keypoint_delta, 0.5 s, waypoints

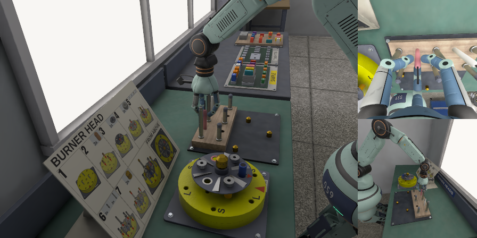R 70 491 865, 0 100 1, 77 0 64, 19, tips 0 -17 147, 15 9 147, -15 9 147. Base. Camera 1448, -3 51 86, 100 5 0

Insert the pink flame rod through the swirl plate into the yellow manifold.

R500500500514500512486500488t500521489i476486485m525486484 B500500500
